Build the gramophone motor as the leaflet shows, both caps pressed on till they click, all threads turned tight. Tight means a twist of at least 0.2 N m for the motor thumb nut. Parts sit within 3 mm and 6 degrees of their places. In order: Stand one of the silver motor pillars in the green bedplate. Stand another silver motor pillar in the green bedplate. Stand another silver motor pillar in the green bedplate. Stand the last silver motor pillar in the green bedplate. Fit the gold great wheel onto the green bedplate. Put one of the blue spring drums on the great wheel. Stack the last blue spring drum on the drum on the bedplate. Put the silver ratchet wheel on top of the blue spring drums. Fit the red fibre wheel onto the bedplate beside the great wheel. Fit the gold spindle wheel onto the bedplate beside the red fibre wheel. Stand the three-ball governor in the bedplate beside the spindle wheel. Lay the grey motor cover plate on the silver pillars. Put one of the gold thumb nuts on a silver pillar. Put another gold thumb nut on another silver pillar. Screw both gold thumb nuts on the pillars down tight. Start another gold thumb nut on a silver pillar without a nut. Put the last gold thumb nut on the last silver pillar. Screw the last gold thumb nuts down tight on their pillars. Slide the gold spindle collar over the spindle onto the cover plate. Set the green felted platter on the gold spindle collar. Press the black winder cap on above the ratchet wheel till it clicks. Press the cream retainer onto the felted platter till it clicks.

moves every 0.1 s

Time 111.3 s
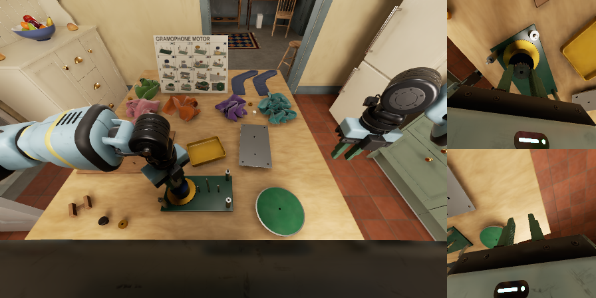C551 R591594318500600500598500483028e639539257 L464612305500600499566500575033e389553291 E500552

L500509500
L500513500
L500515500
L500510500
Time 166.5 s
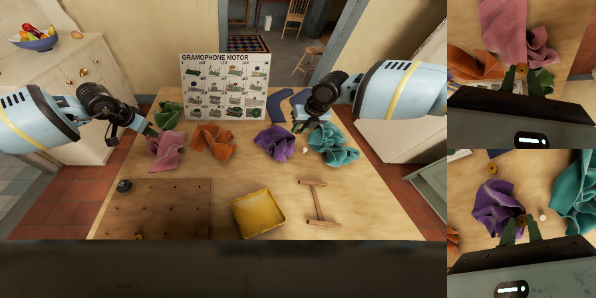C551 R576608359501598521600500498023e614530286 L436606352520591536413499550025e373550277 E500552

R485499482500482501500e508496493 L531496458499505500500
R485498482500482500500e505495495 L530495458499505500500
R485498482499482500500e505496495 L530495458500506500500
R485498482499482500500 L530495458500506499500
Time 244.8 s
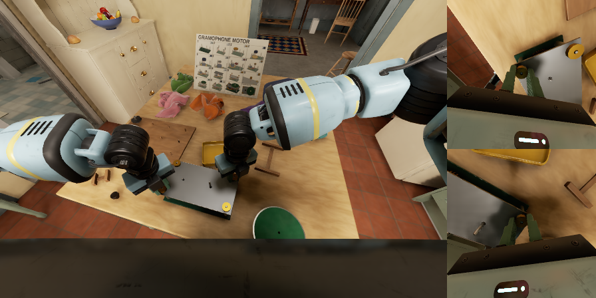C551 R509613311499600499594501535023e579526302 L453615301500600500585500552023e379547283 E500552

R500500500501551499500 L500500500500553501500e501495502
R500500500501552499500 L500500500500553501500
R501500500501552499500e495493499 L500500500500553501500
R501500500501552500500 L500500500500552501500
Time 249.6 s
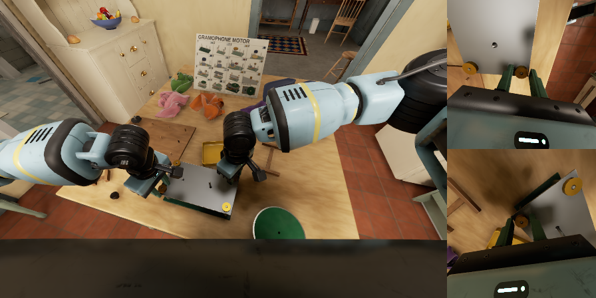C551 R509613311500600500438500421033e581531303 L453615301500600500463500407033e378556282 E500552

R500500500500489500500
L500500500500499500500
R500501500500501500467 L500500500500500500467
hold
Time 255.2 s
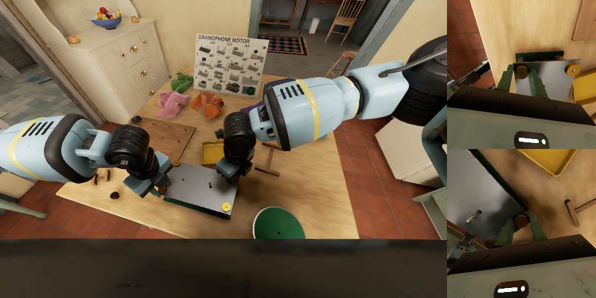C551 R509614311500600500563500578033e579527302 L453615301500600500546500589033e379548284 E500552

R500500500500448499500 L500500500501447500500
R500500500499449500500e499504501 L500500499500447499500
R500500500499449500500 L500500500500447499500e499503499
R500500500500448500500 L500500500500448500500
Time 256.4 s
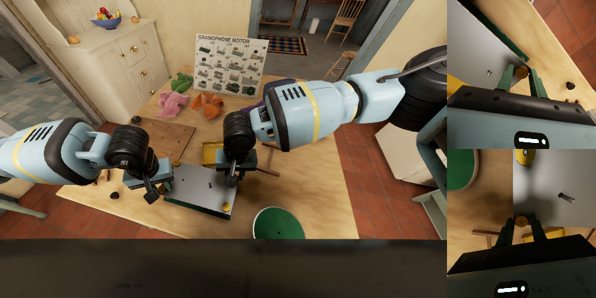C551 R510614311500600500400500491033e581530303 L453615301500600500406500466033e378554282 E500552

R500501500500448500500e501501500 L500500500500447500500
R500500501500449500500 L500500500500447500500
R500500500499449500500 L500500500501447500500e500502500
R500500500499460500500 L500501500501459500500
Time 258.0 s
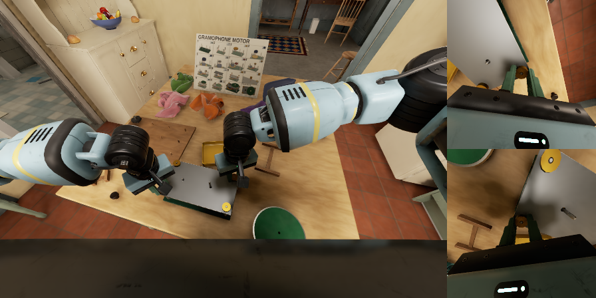C551 R509613311500600500403500477023e581531303 L453615301500600500412500452023e378555282 E500552

R500500500501551500500e498497500 L500500500499553501500e500493502
R500500500501552500500 L500500500499553501500
R500500500501552500500e497497500 L500500500499553501500
R500500500501551500500 L500500500499553501500
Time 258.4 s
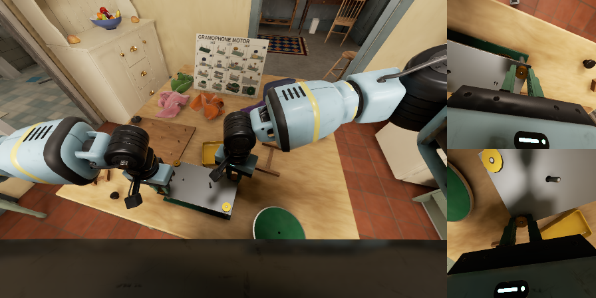C551 R509613311500600500415500552023e581530303 L453615301500600500404500529023e378553282 E500552

R500500500501551500500e498496500 L500500500500553501500e501494502
R500500500501552500500 L500500500500553501500
R500500500501552500500e497497500 L500500500500553501500
R500500500501552500500 L500500500500552501500
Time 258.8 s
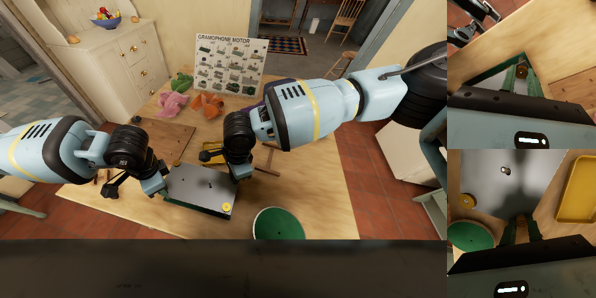C551 R509613311500600500476500597023e580528302 L453615300501600500454500589023e378551283 E500552

R500500500501552500500e498496500 L500500500500553501500e502493502
R500500500501551500500 L500500500500553501500
R500500500501551500500e496496500 L500500500500553501500
R500500500501552500500 L500500500500553501500
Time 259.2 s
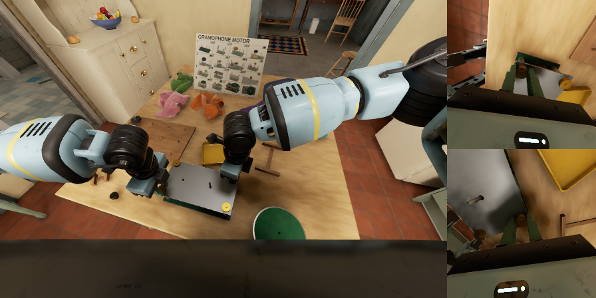C551 R509613310500600499551501586023e580527302 L453614300500600500532500595023e378548283 E500552

R500500500501552500500e497495499 L500500500500553501500e502494502
R500500500501552499500 L500500500500553501500
R500500500501551499500 L500500500500552501500
R500500500501551499500e497495500 L500500500500552501500e502495502
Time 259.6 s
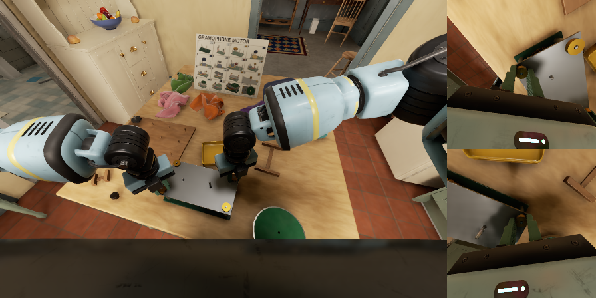C551 R509614311499600499597501526023e579526302 L453615301500600500590500544023e379547284 E500552

R500500500501552499500 L500500500500553501500
R500500500501552499500e497492499 L500500500500553501500
R500500501501551499500 L500500500499553501500
R501500501501552499500 L500500500499553501500
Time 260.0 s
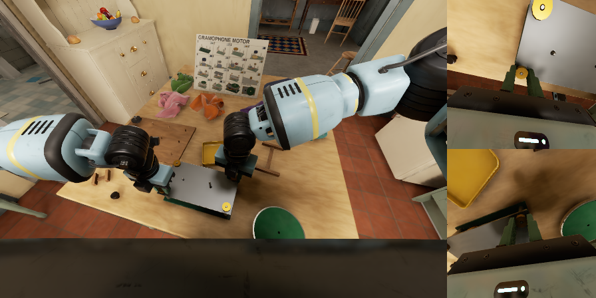C551 R509614311500600500587500450023e578524302 L453616301501600500594499466023e379545284 E500552

R501500501501552499500e496494499 L500500500500553502500e502495503
R501500500501552499500 L500500500500553502500
R501500500501551500500e497494499 L500500500500553501500
R501500500501540500500 L500500500500541501500
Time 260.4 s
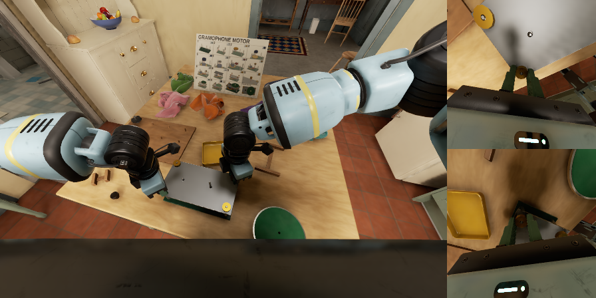C551 R509614311500600499529499404023e577522302 L453615301501600500543500410023e379543284 E500552

R501500501501519500500 L500500500500519501500
L500500500500505501500
hold
hold
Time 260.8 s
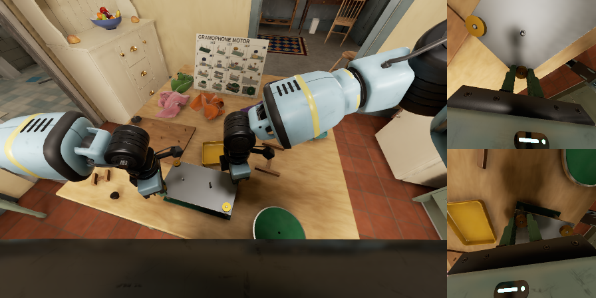C551 R509614311500600499520499402023e577521302 L453615301501600500534500406023e379543284 E500552

R501500500501500499510 L500500500500500501510
hold
hold
hold
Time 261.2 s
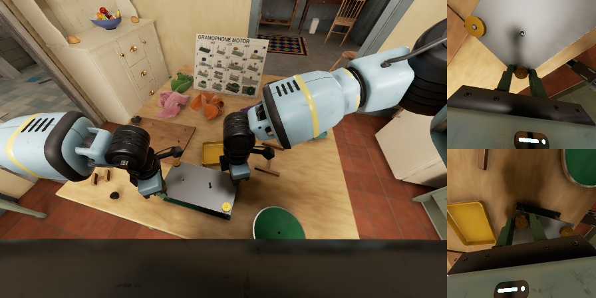C551 R510614311500600500519500402033e576521302 L453615301500600500534500406033e379543285 E500552

R499500500500488500500 L500500500501488500500
R499500500499468500500e501502500 L500500500501466500500e500500500
R500500501499454500500 L500500500500452499500
R500500501500449500500 L500500500500448499500
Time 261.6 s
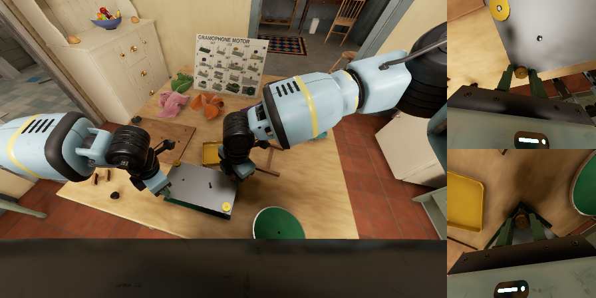C551 R509614311500600500565500424033e577522302 L453615301500600500577500436033e379544285 E500552

R500501500499448500500e503505501 L500501500500447499500e499504499
R500500499499448500500 L500500500500447499500
R500500500499449500500e504502500 L500500500500447500500
R500500500499449500500 L500500500500447500500
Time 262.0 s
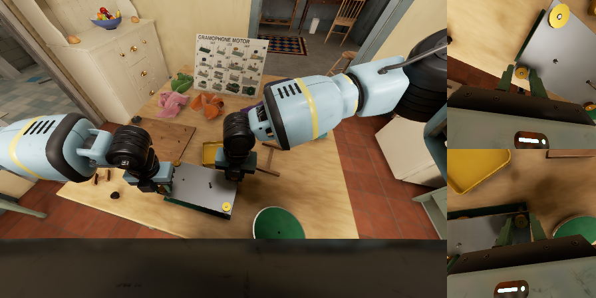C551 R510614311500600500600500491033e578525302 L453616301500600500599500510033e379546284 E500552

R500500500500448500500 L500500500501447499500
R500501500500448500500e502504501 L500500500501447499500e499503499
R500500500499449500500 L500499500500448500500
R500500500499449500500e502501500 L500500500500448500500
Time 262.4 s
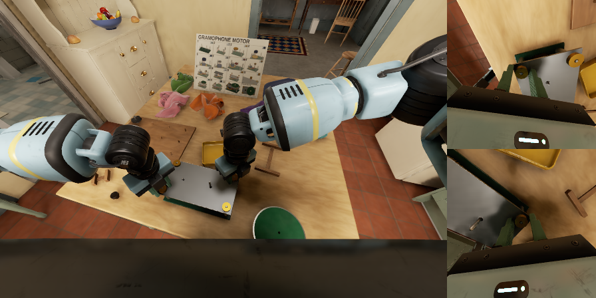C551 R510614311500600500577500564033e579527302 L453615301500600500562500578033e379547284 E500552

R500500500499448500500 L500501500501447499500
R499500500500448500500 L500500500501447499500
R500500500500449500500e501503500 L500500500500447499500e500503500
R501500500499449500500 L500500500500447500500
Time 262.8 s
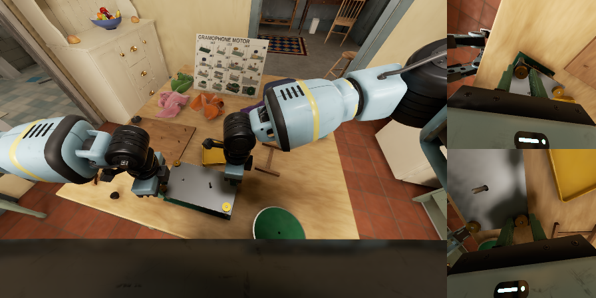C551 R510614311500600500510500600033e580528302 L453615301500600500487500599033e379549283 E500552

R500500500499449500500 L500500500500448500500
R500500500500448500500e500502500 L500500500501448499500
R500500500500448500500 L500500500501447499500
R499500500500449500500 L500500500500447500500e500503500
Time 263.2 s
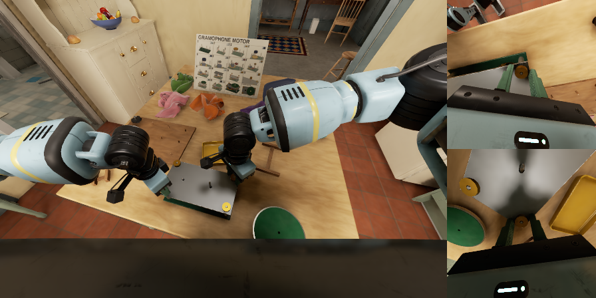C551 R510614311500600500437500578033e580529303 L453615301500600500420500560033e378552283 E500552

R500501500499449500500 L500501500500447500500
R500500500499448500500e500500500 L500500500501447500500
R500500500500448500500 L500500500500448499500
R500499500500449500500 L500500500500448499500e500503499
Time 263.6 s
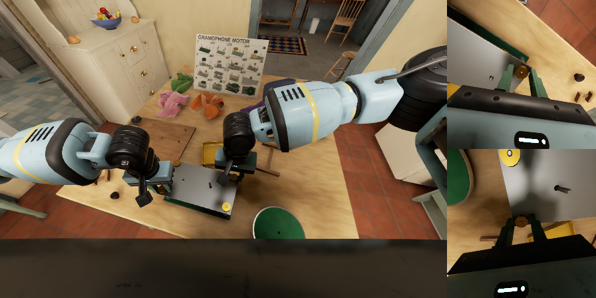C551 R509614311500600500401500511033e581530303 L453615301500600500401500485033e378554282 E500552

R500500500500449500500 L500500500500447500500
R500500501500449500500e501500500 L501499500501447500500
R500500500499448500500 L500500500501447500500
R500500500499448500500 L500500500500447499500e500504499
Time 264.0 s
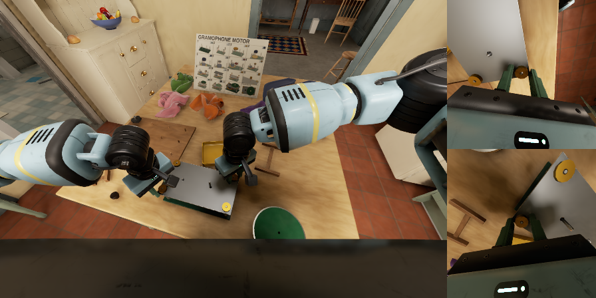C551 R509614311500600500422500438033e581531303 L453615301500600500442500418033e378556282 E500552

R500500500500460500500 L500500500500459499500
R500500500500481500500 L500501500500481500500
hold
L500500500500500500500
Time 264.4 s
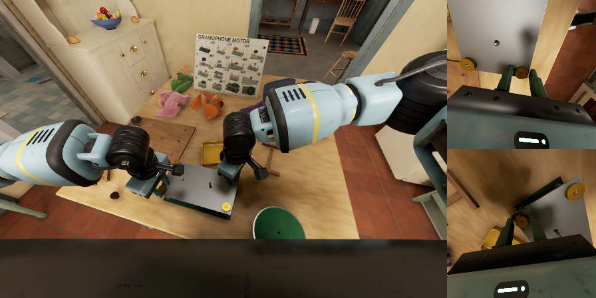C551 R509614311500600500441500419033e581532303 L453615301500600500466500406033e378557282 E500552

R500500500500501500467 L500499500500500500467
hold
R500500500500500500500 L500500500
hold
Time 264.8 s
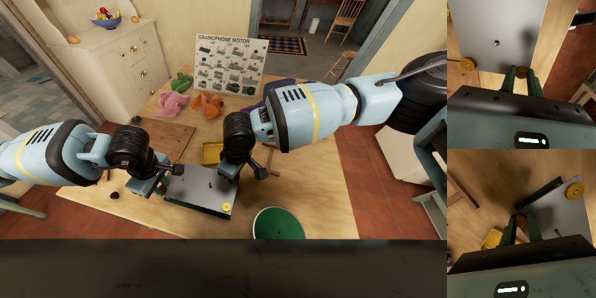C551 R509614311500600500441500419023e581532303 L453615301500600500467500406024e378557282 E500552

R500500500500512500500 L500500500500512500500
R500500500500533500500e498496500 L500500500500534500500
R500500500501548500500 L500500500500549501500
R500500500501552500500 L500500500500554501500e501493502
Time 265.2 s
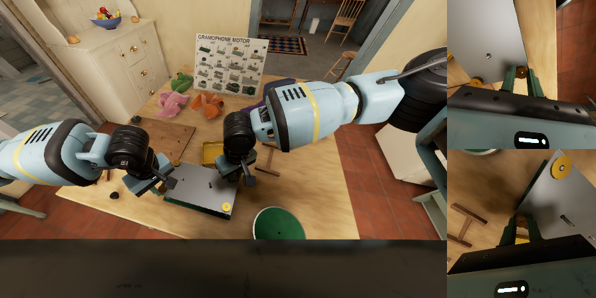C551 R509614311500600500408500460023e581531303 L453615301500600500423500436024e378556282 E500552

R500500500501553500500 L500500500499555501500
R500500500501553500500e498497500 L500500500499555501500
R500500500501553500500 L500500500499554501500
R500500500501553500500e498496500 L500500500499554501500e500493502
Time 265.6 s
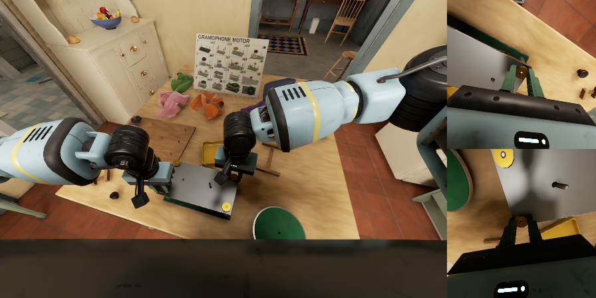C551 R510613311500600500404500528023e581530303 L453615301500600500400500503023e378553282 E500552

R500500500501553500500 L500500500500554501500
R500500500501552500500e497498500 L500500500500554501500
R500500500501553500500 L500500500500555501500
R500500500501553500500e497497500 L500500500500555501500
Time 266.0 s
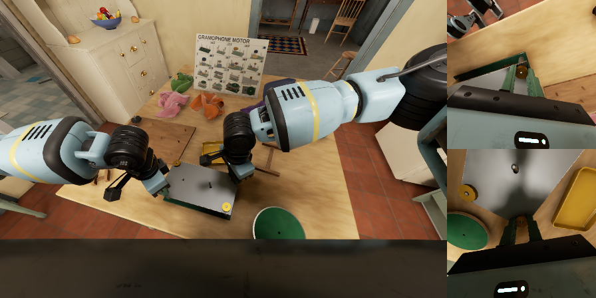C551 R510614311500600500462500593023e580529302 L453615301501600500442500582023e378551282 E500552

R500500500501553500500 L500500500500554502500e502493503
R500500500501553500500 L500500500500554502500
R500500500501553500500e497497500 L500500500500555501500
R500500500501553500500 L500500500500555501500
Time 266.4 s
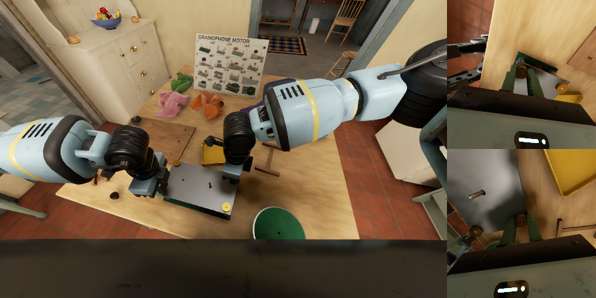C551 R509614311500600499540501592023e580528302 L453615300500600500520500598023e378549283 E500552

R500500500501553500500e497495500 L500500500500554501500e502494502
R500500501501553499500 L500500500500554501500
R500500501501553499500 L500500500500554501500
R500500501502553499500e497495500 L500500500499554501500e502494502
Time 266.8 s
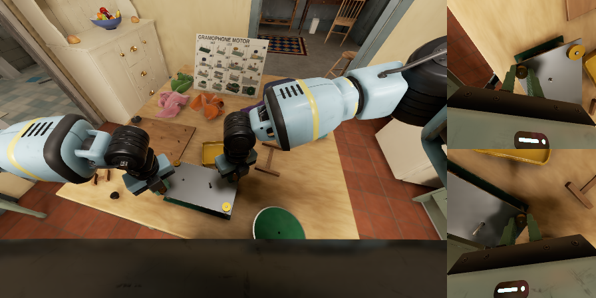C551 R509614311500600499590501544023e579527302 L453615301500600500579499561023e379547284 E500552

R500500501502553499500 L500500500499554501500
R500500501501553499500e497492499 L500500500499555501500
R500500501501554500500 L500500500500555501500
R500500501501554500500e497493499 L500500500500555501500
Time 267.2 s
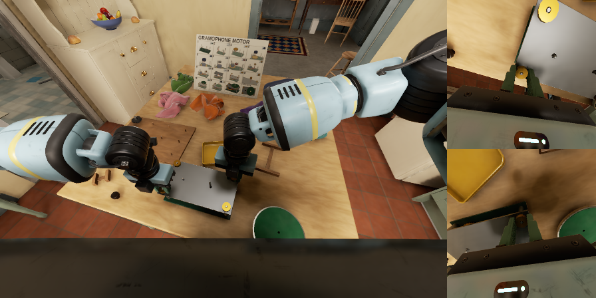C551 R509615311500600500591500459024e578525302 L453616301501600500597499474023e379546284 E500552

R501500500501543500500 L500500500500543501500
R500500500500523500500 L500500500500522501500
hold
hold
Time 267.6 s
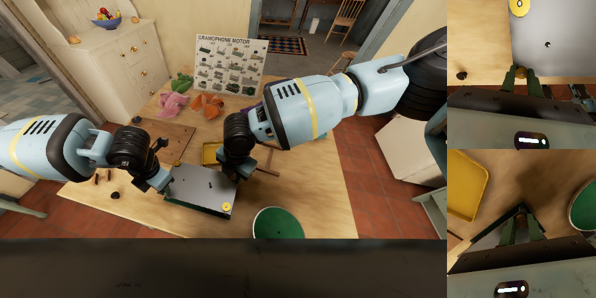C551 R509615311500600500576500435025e577524302 L453616301500600500586500449024e379545284 E500552

R500500500500501500512 L500500500500502500513
hold
hold
hold
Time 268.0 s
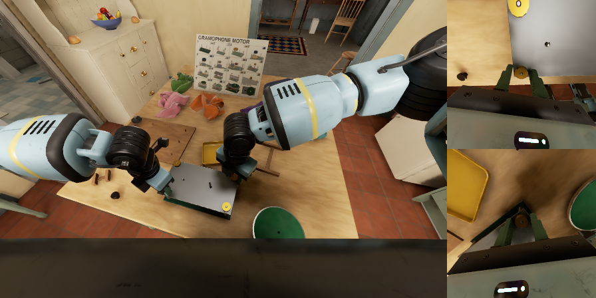C551 R509615311500600500575500434037e578524302 L453616301500600500585500448037e379545284 E500552

hold
hold
R501489500 L499488500
R504477501 L498477502
R516472502 L492476509500496500500
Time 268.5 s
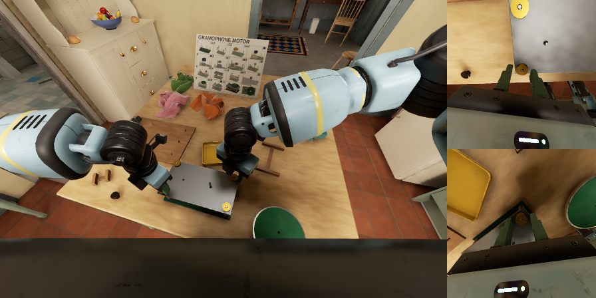C551 R510610311500600500575500434037e579521301 L453611301500600500585500448037e378543284 E500552

R530474502 L485484516500491500500
R541482504e539487484 L478495524500487500500
R546491505e541492482 L473505529500484500500e491499490
R548495504 L470510532500483500500
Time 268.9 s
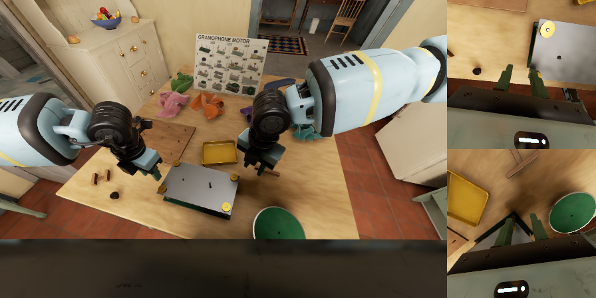C551 R524601312500600500576501435037e595516294 L445607309500600500592500461037e374541279 E500552

R549494505 L470509534500483500500
R550497504 L470512533500483500500
R549496505e537502474 L471511533500483500503
R549496505e534503473 L470511532500483500500
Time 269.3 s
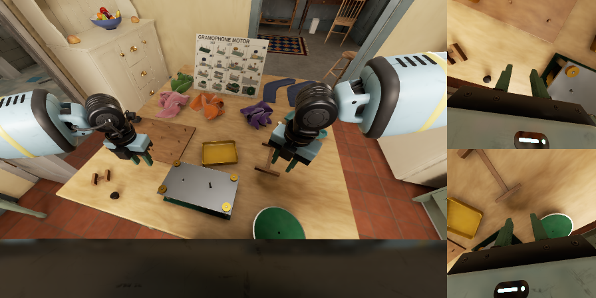C551 R548599314499600500576501435037e614517283 L431612326500600500599500489040e373543277 E500552

R549495505e532506472 L470510532501483500500
R549495505 L470510533501483501500
R548496505e531516470 L471512532500483501500
R549495506e527518471 L471511533500482500500
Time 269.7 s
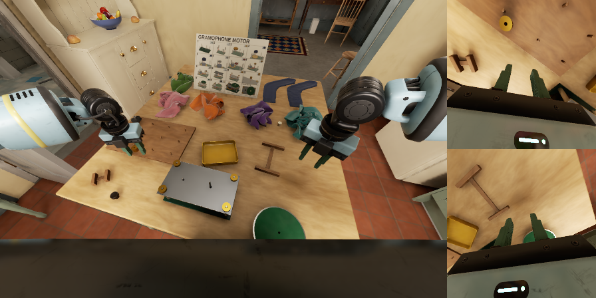C551 R570597316499600501576501435037e628521269 L418617340500600500599500515040e374545279 E500552

R548497505499500499500 L471511532501483500500
R543496504 L473509530501485500500
R536497503 L476508525500487500500
R521498503 L487505515500492500500
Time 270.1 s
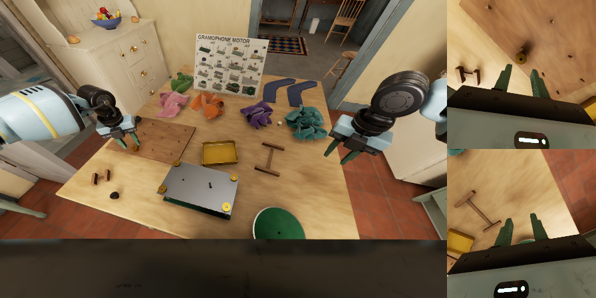C551 R589595318500600500576500435037e636526258 L406621353500600499592500538040e379547284 E500552

L496502505
hold
hold
hold
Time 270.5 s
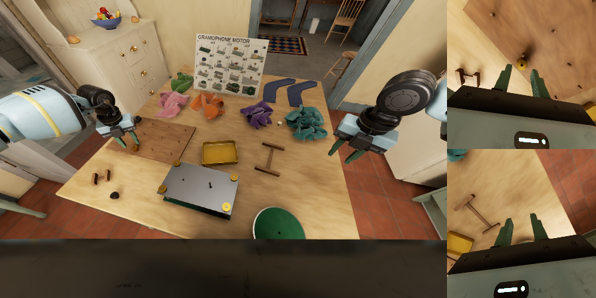C551 R591595318500600500576500435037e637527258 L405622354500600500592500540040e379548284 E500552

hold
hold
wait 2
L500509501
L500519502
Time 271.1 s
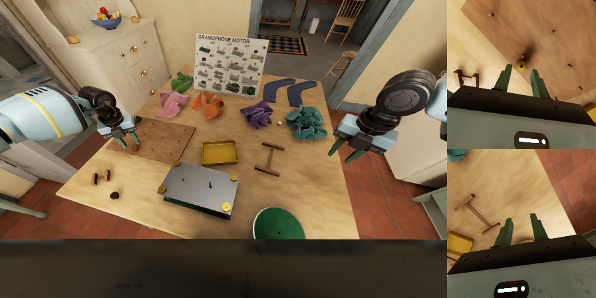C551 R590595318500600500576500435037e637527258 L405624355500600500592500540040e380548285 E500552

L500523501
R500500501 L500519500
L500511500
L500504500
